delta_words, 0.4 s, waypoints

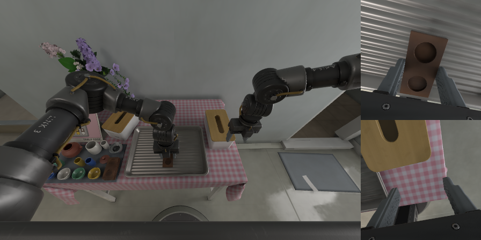R 256 517 323, 0 100 0, 100 0 4, 68. L -62 618 285, -1 100 0, 100 1 1, 49. Base. Head 0 50. Camera 679, 0 77 64, 100 0 0

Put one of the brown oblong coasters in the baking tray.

R right 0 L right 34 down 5 away 6 tipaway 0 close 10 B500500500 E500500
